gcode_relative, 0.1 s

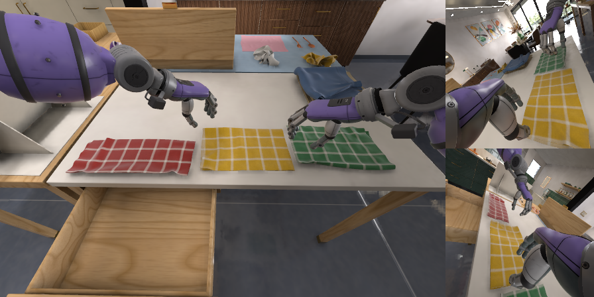R 488 -213 923, 5 12 -99, 55 82 13, 43, tips 15 18 124, 21 75 125, 4 76 126, -13 76 121. L 572 58 924, 8 -13 -99, -59 79 -15, 42, tips 15 -18 124, 21 -76 125, 4 -75 125, -13 -76 122. Base. Head 0 50. Camera 179 0 1253, 64 0 -77, 0 -100 0

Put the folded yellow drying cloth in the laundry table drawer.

T1 G91 G1 X0.7 Y9.6 Z-3.8 A-0.6 B0.0 C2.6 S46.0
T1 M100 (thumb) 0.1 -1.8 0.0
T1 M100 (index) 0.0 1.0 0.0
T1 M100 (middle) 0.0 0.9 0.0
T1 M100 (ring) 0.0 0.9 0.0
T2 G91 G1 X4.4 Y-10.3 Z-4.3 A0.8 B0.0 C-3.2 S45.8
T2 M100 (thumb) -0.3 1.7 0.0
T2 M100 (index) 0.0 -0.9 0.0
T2 M100 (middle) 0.0 -1.0 0.0
T2 M100 (ring) 0.0 -0.9 0.0
